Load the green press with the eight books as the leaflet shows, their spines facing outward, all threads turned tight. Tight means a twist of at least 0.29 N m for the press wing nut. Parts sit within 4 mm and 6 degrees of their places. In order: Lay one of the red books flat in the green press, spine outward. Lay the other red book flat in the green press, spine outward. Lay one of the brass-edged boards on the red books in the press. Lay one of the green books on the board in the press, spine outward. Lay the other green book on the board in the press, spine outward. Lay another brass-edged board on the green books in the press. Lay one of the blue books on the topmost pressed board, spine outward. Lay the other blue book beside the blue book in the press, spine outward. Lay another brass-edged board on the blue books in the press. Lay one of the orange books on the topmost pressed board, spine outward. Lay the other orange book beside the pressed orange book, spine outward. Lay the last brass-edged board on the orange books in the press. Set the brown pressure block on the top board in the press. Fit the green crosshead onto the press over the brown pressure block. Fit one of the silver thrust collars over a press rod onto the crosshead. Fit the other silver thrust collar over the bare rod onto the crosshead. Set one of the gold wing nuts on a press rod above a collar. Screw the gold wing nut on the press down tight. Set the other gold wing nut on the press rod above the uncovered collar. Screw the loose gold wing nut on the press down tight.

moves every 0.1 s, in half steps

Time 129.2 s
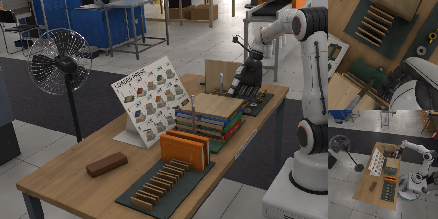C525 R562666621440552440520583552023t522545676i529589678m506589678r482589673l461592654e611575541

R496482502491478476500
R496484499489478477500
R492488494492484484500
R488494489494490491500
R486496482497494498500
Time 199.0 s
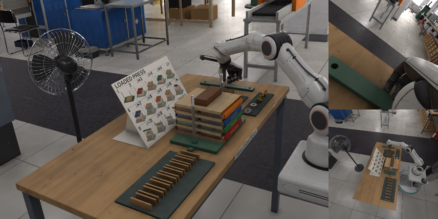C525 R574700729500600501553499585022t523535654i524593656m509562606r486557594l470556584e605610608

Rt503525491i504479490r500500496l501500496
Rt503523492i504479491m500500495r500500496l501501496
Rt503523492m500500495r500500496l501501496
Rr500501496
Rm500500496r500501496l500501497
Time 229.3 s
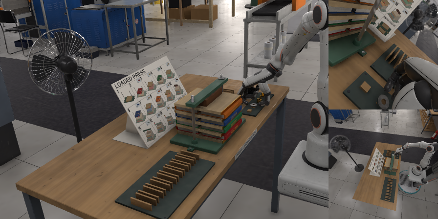C525 R594695652500600500408500539026t523533654i524600656m508561605r486557594l470556584e636572560

Rt501513500i501489500
Rt501512500i501488500
Rt500508500i500495500
Ri501495500m500501501
Rt500494499i501498499m500501500
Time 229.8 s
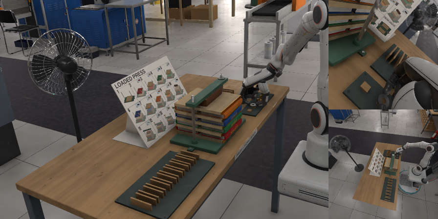C525 R594695652500600500408500539009t524545655i525591657m508561605r486557594l470556584e636572560

Rt500495498i501495497m500501497r500500497l500500497
Rt500499498i500495497m500500495r500500496l501500496
Rt501506498i501492498r500500496l501501496
Rt500502501i499502502m500500504r500500503l500500503
Rt501504500i500500501m500500504r500500503l500500503
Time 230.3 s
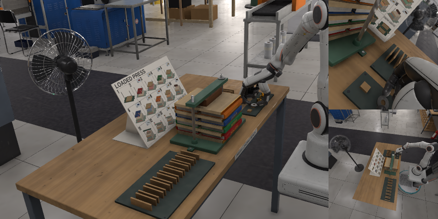C525 R594695652500600500408500539011t524541654i525586656m509562601r486557590l470556581e636572560

Rt500506499i500498499m500500499r500501499l500500499
Rt501506498i501495497m500500495r500500496
Rr500500496l501501496
Rt501507498i501494497m500500496r500500496l501501497
Rt500507498i501494498m500500496r500501496l501501497
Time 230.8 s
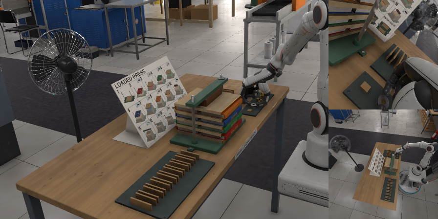C525 R594695652500600500408500539010t525543654i525588656m509561599r486557589l470557580e636572560

Rm500500496r500501496l500501497
Rm500500496r500501496l500501497
Rm500500496r499501496l500501497
Rm500500496r499501496l500501497
Rm500501497r499501497l500501497
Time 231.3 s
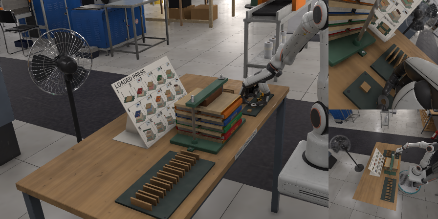C525 R594695652500600500408500539010t524543655i525588657m509562592r486559582l469559574e636572560

R500498500
R500482497m500502498r500502499
R498458496
R495430494
R493410490
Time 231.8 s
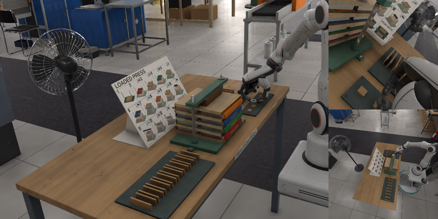C525 R593687652500600500408500539011t524544655i525588657m509564589r486560580l469559572e636571555

R489400482
R482400474
R475406467498498499500
R469410457497496500500
R464418451499492502500
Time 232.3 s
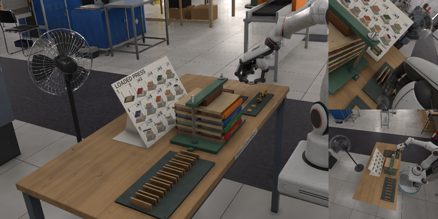C525 R589663645500600501407500538011t524544655i525588657m509564589r486560580l469559572e638570538

R458422446499490502500
R452430440498488503500
R447436434498488503500
R444444431498488503500
R439450431498488503500
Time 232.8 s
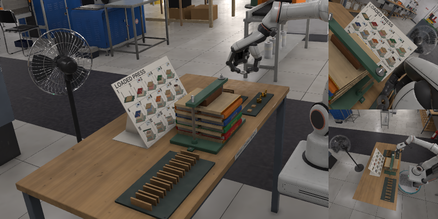C525 R575643628498600501404498528011t524544655i525588657m509564589r486560580l469559572e643571525

R435456430499488502500
R433462429499488502500
R432468430498486503500
R426474428498486503500
R424480431499488502500
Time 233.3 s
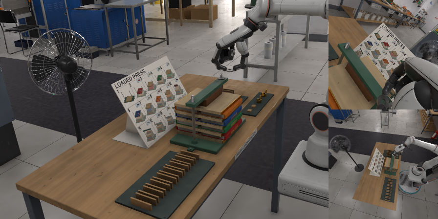C525 R556633609498600501401498517011t524544655i525588657m509564589r486560580l469559572e650572523

R421484435499488502500
R416490438499488502500
R415496443499488502500
R415504443499488502500
R414508442499488502500
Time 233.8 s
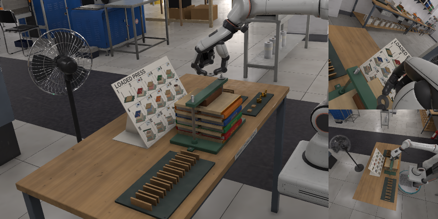C525 R534631592500600501400500506011t524544655i525588657m509564589r486560580l469559572e650571532

R421518439499488502500
R430526436499488502500
R449532448498490503500
R470534466498492503500
R487526483
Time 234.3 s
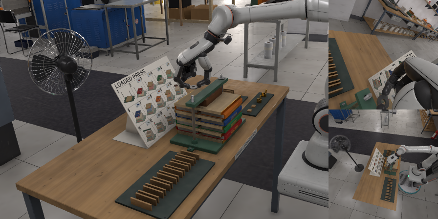C525 R518639578501600501400501496011t524544655i525588657m509564589r486560580l469559572e643570538

hold
hold
hold
hold
R502500501
hold
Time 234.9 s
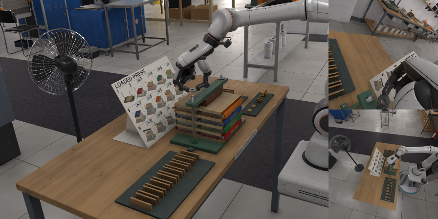C525 R517640577500600501400500496011t524544655i525588657m509564589r486560580l469559572e643570538

R503500502
hold
hold
hold
R498500486
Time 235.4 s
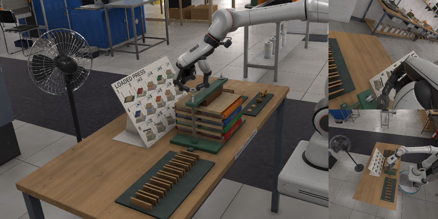C525 R517640577500600500400500496011t524544655i525588657m509564589r486560580l469559572e643570538

R496500472500500497500
R497502470
R498504476
R499510487498500499500
R501514496
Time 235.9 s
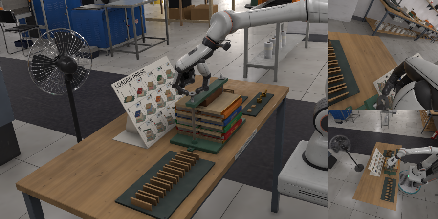C525 R516641571501600500400501496011t524544655i525588657m509564589r486560580l469559572e644570538

R502518501
R503520502
R503524502
R502524501
R502516501
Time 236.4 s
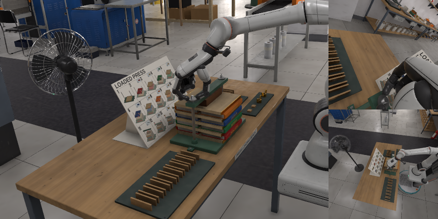C525 R516648571502600500400502496011t524544655i525588657m509564589r486560580l469559572e643570539

hold
hold
hold
hold
R501498498
R501496498
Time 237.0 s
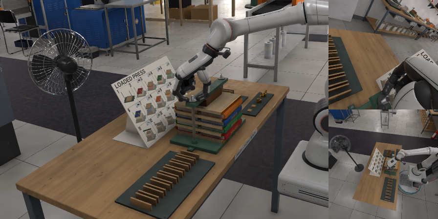C525 R516649571502600500400502496011t524544655i525588657m509564589r486560580l469559572e643570539

Rt502507497
R502498501
hold
hold
Rt500503499i500497499
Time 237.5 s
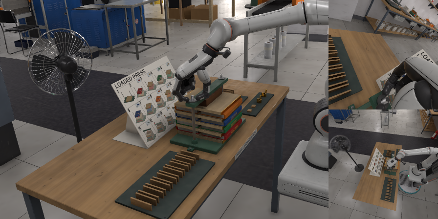C525 R516648571502600500400502496011t526544655i525588657m509564589r486560580l469559572e643570539

Rt499500500i500499500
Rt500499500i500501500
Rt500498500i500502500
Rt500497500i500503500
Rt499496500i499506500m500498507r500498505l500499502
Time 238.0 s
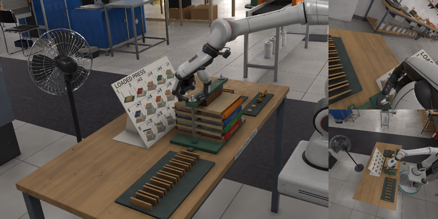C525 R516648571502600500400502496014t525542655i525590657m509564589r486560580l469559572e643570539

Rm500497510l501497507
Rm500499512r500496507l501498505
Rm500500509r500499508l501498508
Rm500501506
Rr500501505l501499505
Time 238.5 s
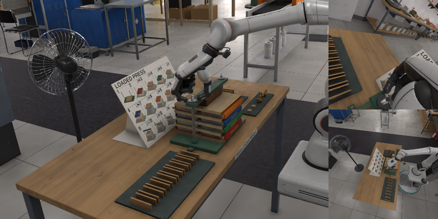C525 R516648571502600500400502496018t524538655i524595657m509562604r486557591l470556583e643570539

Rr500500503
Rm500500501
Rl500500501
hold
R502486501t499497500i499502499
R503462502
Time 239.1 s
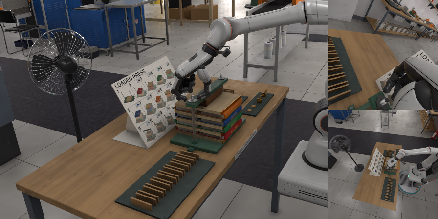C525 R516646571502600500400502496020t524537655i524596656m509562605r486557594l470555585e643570538

R514440515499504502500i500502500
R530428537499508502500i500501500
R542424551498510503500
R548424560498512503500
R551426562499514502500
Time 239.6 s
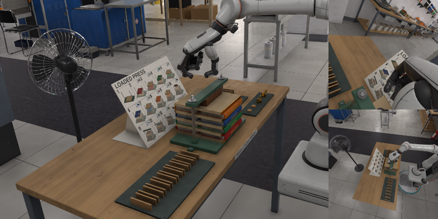C525 R525627583498600498400498504023t524535655i524597656m509562605r486557594l470555585e648570535

R553430564500514500500
R555436568500514500500
R558444570497514500500
R563456576497512500500
R568474580498512499500
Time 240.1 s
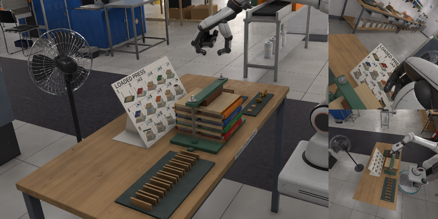C525 R539613600495600497401496516023t524535655i524598656m509562605r486557594l470555585e648571530

R569496578500512497500
R570518577500514497500
R568540573500514500500
R566556566501512498500
R562566561500512497500
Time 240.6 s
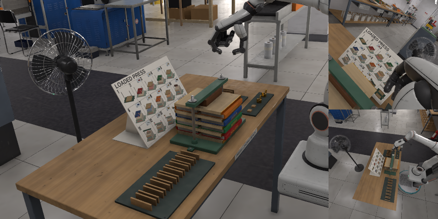C525 R557619619494600497404495527023t523535655i524598656m509562605r486557594l470555585e645571528

R558570555500512497500
R557576554501512496500
R556578552502510497500
R555580550502510497500
R553578549502510497500
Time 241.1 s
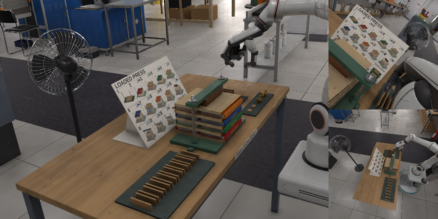C525 R572639634495600496407496537023t523535655i524598656m509562605r486557594l470555585e641570531

R553578549502510497500
R555576550502510497500
R556574551502512497500
R556572551502510497500
R560568554504510495500
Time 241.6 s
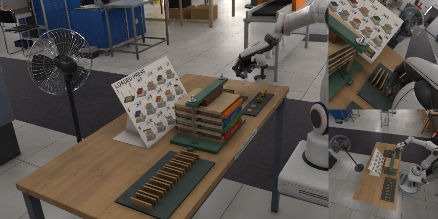C525 R587659648496600497411498546023t523535655i524598656m509562605r486557594l470555585e638570540

R563564559504510495500
R565556560504510495500
R565552563504510495500
R563554563504508495500
R556560556
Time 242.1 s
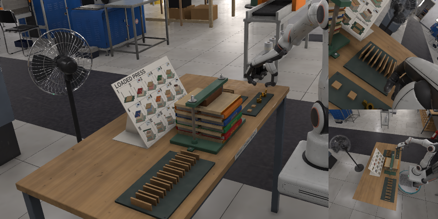C525 R607677666499600499415500553023t523535655i524598656m509562605r486557594l470555585e637571557

R541562542504502498500
R521558523
R507542508
R500518500
hold
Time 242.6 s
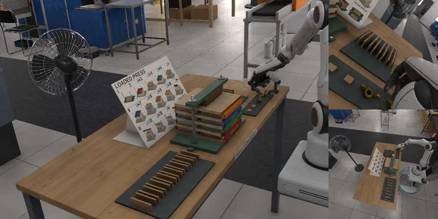C525 R611688671499600500416500554023t523535655i524598656m509562605r486557594l470555585e639574567

R500498497
hold
R492502494
R481504486
R473508480
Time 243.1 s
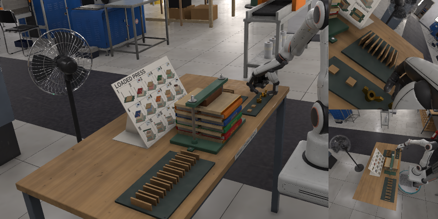C525 R608689669500600500416500554023t523535655i524598656m509562605r486557594l470555585e638573566

R471512479
R477518481
R486522489
R494526495
R498528499
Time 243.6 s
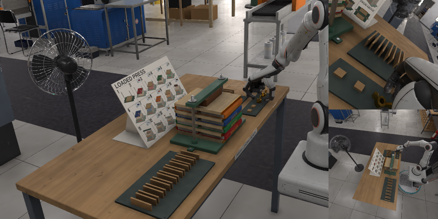C525 R604695666500600500416500554023t523535655i524598656m509562605r486557594l470555585e637573566

R500522497
hold
R501500498
hold
hold
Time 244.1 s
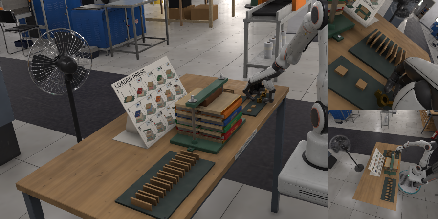C525 R604697666500600500416500554023t523535655i524598656m509562605r486557594l470555585e637574567

Rm500500501
hold
R500500497
hold
R500502497
hold
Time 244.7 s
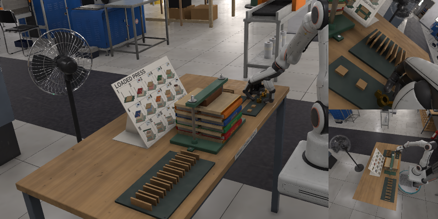C525 R604697666500600500416500554023t523535655i524598656m509562605r486557594l470555585e637574567

hold
hold
hold
R500496497t501505500i501496500
Rt501511500i501490500
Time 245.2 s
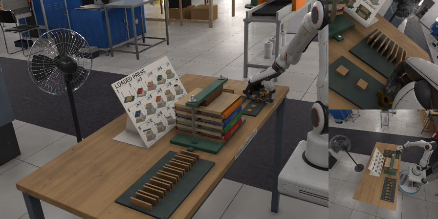C525 R604697665500600500416500554019t524538655i524595656m509562606r486557594l470555585e637574567

R500496500t501512500i501488500
Ri501488500
Rt500498500i501495500
Rt499494499i500499499m500500499
Rt500499497i501497497m500500496r500500497l500501497
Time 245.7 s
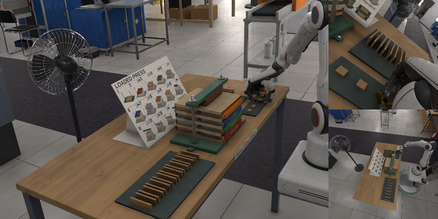C525 R604697666500600500416500554010t524542655i525586656m509562605r486557594l470555585e637574567

Rt500504497i501494496m500499495r500500496l501501496
Rt501510497i501490496m500500495r500500496
Ri501492498m500500495r500500496l501501496
Ri501492498m500500495r500500496
Rm500500496r500501496l501501497
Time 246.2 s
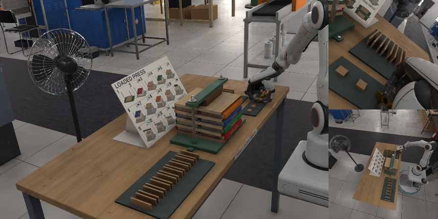C525 R604697666500600500416500554007t524544654i526583656m509562597r486557587l470557578e637573567

Rt501505499i501494498m500500496r500501496l500501497
Rt501506498i501494497m500500496r500501496l500501497
Rt501507498i502493497m500500496r499501496l500501497
Rt501508497i502492496m500501496r499501496l500501497
Rr499501497
